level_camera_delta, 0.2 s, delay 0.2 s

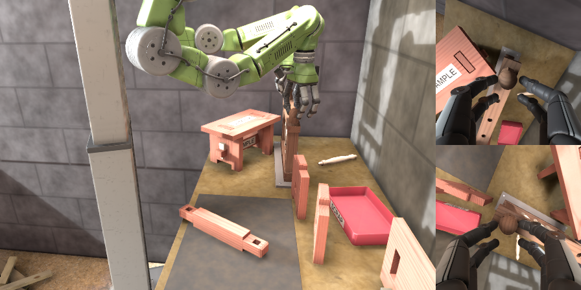R 242 299 961, 0 100 0, -37 0 93, 34, tips 19 -25 147, 18 25 147, -18 25 146, -18 -25 146. L 267 299 1204, 0 100 0, 98 0 19, 35, tips 18 25 146, 18 -25 146, -18 -25 146, -18 25 146. Base. Camera 534, -1 39 92, 100 2 0

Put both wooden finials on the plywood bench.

R498499485499605500499t500500500i500500500m500500500r500500500 L485500505500605500499t500500500i500500500m500500500r500500500 B500500500
